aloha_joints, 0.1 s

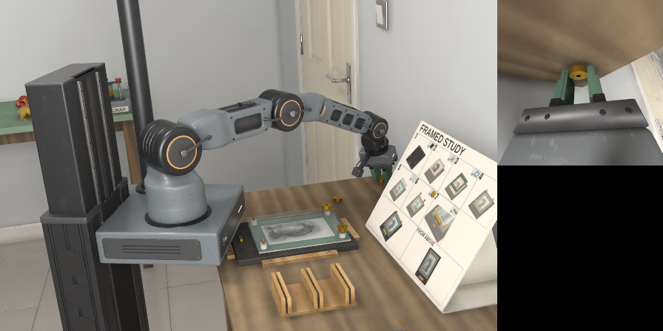R joints -45 79 36 11 44 -26, 535 515 18, 16 34 -93, -90 43 0, 24. Torso joints 539. Base. Camera 526 -1324 711, -20 92 -33, 98 19 -8
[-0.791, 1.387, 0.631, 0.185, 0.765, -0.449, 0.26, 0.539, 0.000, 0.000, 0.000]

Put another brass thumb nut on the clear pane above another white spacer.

[-0.791, 1.319, 0.703, 0.186, 0.760, -0.450, 0.00, 0.539, 0.000, 0.000, 0.000]
